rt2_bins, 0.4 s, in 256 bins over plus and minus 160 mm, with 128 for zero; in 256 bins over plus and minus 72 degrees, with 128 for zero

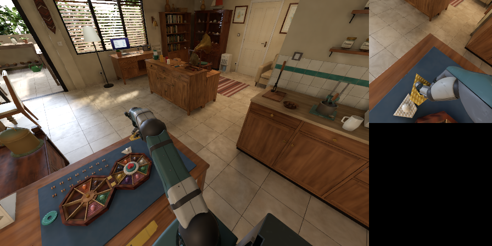R 753 -125 970, 19 56 -80, 8 -82 -56, 0, tips 51 48 116, 20 44 119, 5 40 64. Base. Camera 2 113 1650, 57 -55 -61, -70 -72 0

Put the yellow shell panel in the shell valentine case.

0 93 219 125 120 133 194 255 128 128 128 128 128 128 128 128 128 128 128 128
